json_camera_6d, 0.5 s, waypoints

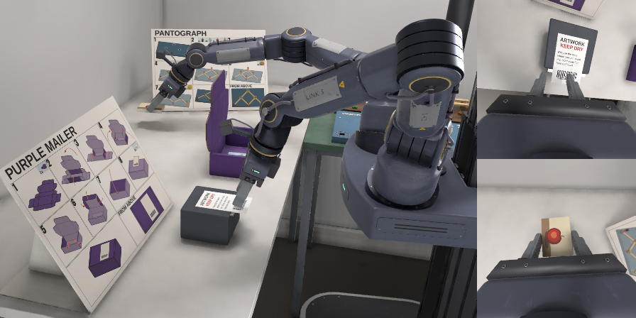R -279 -178 1783, -67 65 36, 8 -42 91, 59. L 5 75 1165, -36 76 54, 16 -52 84, 41. Base. Camera 677, 4 -91 -42
{"right": {"position": [-0.279, -0.178, 1.783], "rotation": [-0.738, -0.635, -0.228, 0.080, -0.417, 0.905], "gripper": 0.059}, "left": {"position": [0.005, 0.075, 1.165], "rotation": [-0.920, -0.385, -0.067, 0.158, -0.523, 0.838], "gripper": 0.041}, "base": [0.000, 0.000, 0.000]}

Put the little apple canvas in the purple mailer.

{"right": {"position": [-0.090, -0.196, 1.772], "rotation": [-0.732, -0.649, -0.209, 0.106, -0.412, 0.905], "gripper": 0.053}, "left": {"position": [0.005, 0.075, 1.165], "rotation": [-0.920, -0.386, -0.067, 0.158, -0.523, 0.838], "gripper": 0.041}, "base": [0.000, 0.000, 0.000]}
